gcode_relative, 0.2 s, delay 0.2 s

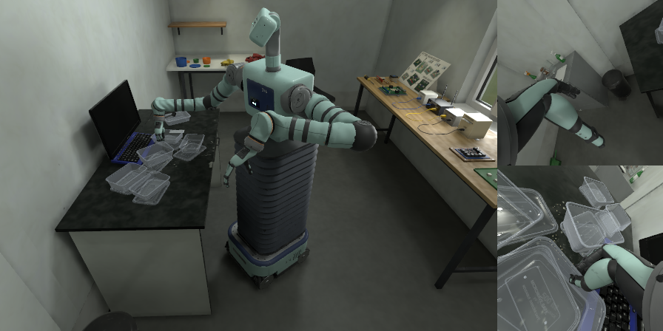R 387 -534 49, -15 -14 -98, 72 66 -20, 0, tips 14 32 104, 19 41 105, 4 41 105. L 420 300 303, 0 0 -100, -100 0 0, 81, tips 13 10 103, 18 -89 104, 3 -90 105. Base. Camera 842 925 881, -49 -66 -57, -80 60 0

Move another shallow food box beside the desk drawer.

T1 G91 G1 X-0.2 Y-0.2 Z19.4 A0.0 B0.0 C0.0 S0.5
